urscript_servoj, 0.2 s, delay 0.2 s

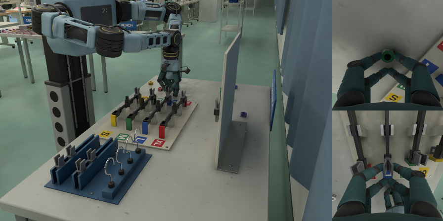R joints 78 -1 -91 77 -101 88 69, 423 87 91, -2 -1 -100, -99 -17 2, 9, tips 19 -11 130, 19 14 131, -19 6 128, -19 -6 128. L joints 88 58 -119 121 -108 64 17, 366 219 11, -1 -1 -100, 64 -76 0, 20, tips 18 18 130, 19 -18 130, -19 -5 126, -19 7 127. Torso joints 729. Base. Camera 1000 -1007 523, -44 80 -40, 88 48 0
servoj([1.3554, -0.0166, -1.5802, 1.3466, -1.7630, 1.5333, 1.2019]) # right
rq_move(235) # right
set_thumb([0.019, -0.011, 0.130]) # right
set_index([0.019, 0.014, 0.131]) # right
set_middle([-0.019, 0.006, 0.128]) # right
set_ring([-0.019, -0.006, 0.128]) # right
servoj([1.5329, 1.0189, -2.0831, 2.1087, -1.8852, 1.1182, 0.2956]) # left
rq_move(210) # left
set_thumb([0.018, 0.018, 0.130]) # left
set_index([0.019, -0.018, 0.130]) # left
set_middle([-0.019, -0.005, 0.126]) # left
set_ring([-0.019, 0.007, 0.127]) # left
set_torso([0.729])
set_base([0.000, 0.000, 0.0000])

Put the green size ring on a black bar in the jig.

servoj([1.3409, -0.0029, -1.5909, 1.3569, -1.7727, 1.5133, 1.2006]) # right
rq_move(192) # right
set_thumb([0.019, -0.023, 0.131]) # right
set_index([0.019, 0.026, 0.131]) # right
set_middle([-0.019, 0.019, 0.130]) # right
set_ring([-0.019, -0.019, 0.129]) # right
servoj([1.5483, 1.0280, -2.0734, 2.1252, -1.8694, 1.1363, 0.3026]) # left
rq_move(241) # left
set_thumb([0.018, 0.016, 0.129]) # left
set_index([0.019, -0.012, 0.129]) # left
set_middle([-0.019, -0.013, 0.129]) # left
set_ring([-0.019, 0.014, 0.129]) # left
set_base([0.000, 0.000, 0.0003])
